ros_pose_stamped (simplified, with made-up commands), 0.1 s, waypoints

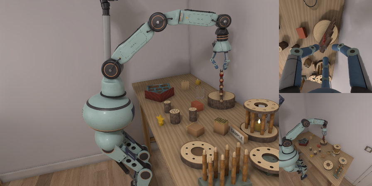R 609 -94 246, 1 0 -100, 92 -39 0, 40, tips 0 -28 146, 24 14 147, -24 14 146. Base. Camera 93 -1233 584, 1 94 -35, 99 -6 -12
pose: {position: {x: 0.6086, y: -0.0944, z: 0.2460}, orientation: {x: 0.835, y: 0.550, z: 0.004, w: 0.000}}
gripper: {position: 0.0399}
thumb: {thumb_x: 0.0000, thumb_y: -0.0277, thumb_z: 0.1464}
index: {index_x: 0.0244, index_y: 0.0141, index_z: 0.1470}
middle: {middle_x: -0.0240, middle_y: 0.0141, middle_z: 0.1464}
base: {forward: 0.0000, left: 0.0000, turn_left: 0.000}

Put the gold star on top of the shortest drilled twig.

pose: {position: {x: 0.5953, y: -0.0996, z: 0.2687}, orientation: {x: 0.835, y: 0.550, z: 0.004, w: 0.001}}
gripper: {position: 0.0406}
index: {index_x: 0.0248, index_y: 0.0141, index_z: 0.1465}
middle: {middle_x: -0.0239, middle_y: 0.0142, middle_z: 0.1464}
base: {forward: 0.0003, left: -0.0002, turn_left: 0.000}
